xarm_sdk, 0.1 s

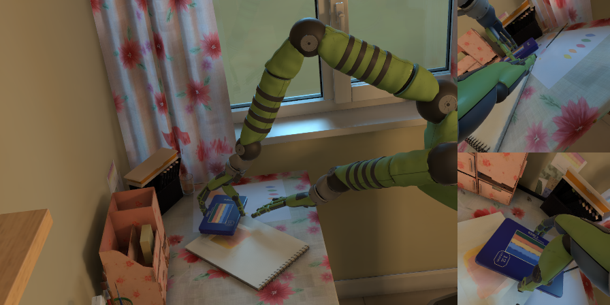R 460 -735 59, -2 3 -100, 49 -87 -4, 107, tips 15 -13 145, 23 108 144, 6 109 144. L 340 -558 -3, 10 -18 -98, -47 86 -21, 31, tips 63 -122 85, 27 -162 112, 4 -174 119. Camera 1421 435 1125, -57 -66 -49, -70 70 -14
right.set_servo_cartesian([460.2, -735.2, 59.3, -177.9, 0.1, 29.1])
right.set_gripper_position(767)
right.move_thumb(15.0, -13.3, 144.6)
right.move_index(23.3, 108.1, 143.7)
right.move_middle(6.3, 108.6, 143.5)
left.set_servo_cartesian([340.5, -557.8, -2.7, -168.1, -0.2, -151.1])
left.set_gripper_position(224)
left.move_thumb(62.6, -122.1, 84.8)
left.move_index(27.1, -162.4, 112.2)
left.move_middle(3.9, -174.0, 118.8)

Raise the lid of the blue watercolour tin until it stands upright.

right.set_servo_cartesian([454.4, -715.9, 60.0, -177.6, 0.1, 29.1])
right.set_gripper_position(659)
right.move_thumb(14.8, 2.4, 145.6)
right.move_index(22.7, 88.2, 145.7)
right.move_middle(5.5, 95.0, 143.7)
left.set_servo_cartesian([340.9, -558.9, -2.3, -167.9, -0.2, -151.1])
left.set_gripper_position(226)
left.move_thumb(62.4, -122.2, 84.8)
left.move_index(27.0, -162.5, 112.2)
left.move_middle(3.9, -173.9, 118.9)
